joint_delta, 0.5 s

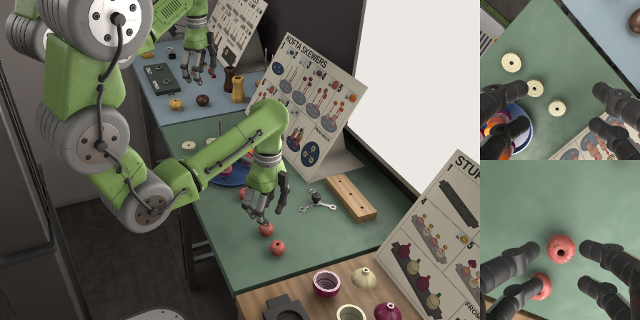R joints -16 -18 27 94 134 128 125, 384 -111 72, 0 0 -100, 90 43 0, 33, tips 18 -25 147, 18 25 147, -18 24 147, -18 -24 147. L joints 29 -28 81 55 128 138 -40, 414 380 200, 0 0 -100, 76 65 0, 55, tips 18 36 147, 18 -36 146, -18 -36 147, -18 36 147. Torso joints 848. Base. Camera 11 -794 795, 33 73 -59, 91 -42 -1

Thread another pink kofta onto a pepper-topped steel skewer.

R505518463481538438533501t500500500i500500500m500500500r500500500 L499501500499500500500501t500500500i500500500m500500500r500500500 B500500500
